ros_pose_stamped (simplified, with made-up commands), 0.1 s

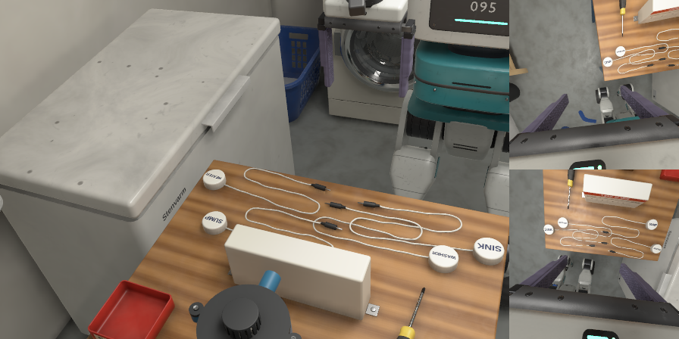R 412 -160 335, -1 0 -100, 0 -100 0, 128. L 397 196 353, 0 0 -100, 0 -100 0, 128. Base. Camera 1225 86 894, -63 -40 -66, -43 89 -14
right_pose: {position: {x: 0.4125, y: -0.1596, z: 0.3348}, orientation: {x: 1.000, y: 0.000, z: -0.003, w: 0.001}}
right_gripper: {position: 0.1280}
left_pose: {position: {x: 0.3968, y: 0.1964, z: 0.3532}, orientation: {x: 1.000, y: 0.001, z: -0.001, w: 0.001}}
left_gripper: {position: 0.1280}
base: {forward: 0.0000, left: 0.0000, turn_left: 0.000}

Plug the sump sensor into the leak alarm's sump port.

right_pose: {position: {x: 0.4103, y: -0.1602, z: 0.3358}, orientation: {x: 1.000, y: 0.000, z: 0.000, w: 0.000}}
left_pose: {position: {x: 0.3948, y: 0.1960, z: 0.3542}, orientation: {x: 1.000, y: 0.001, z: 0.000, w: 0.000}}
base: {forward: 0.0103, left: 0.0009, turn_left: 0.018}
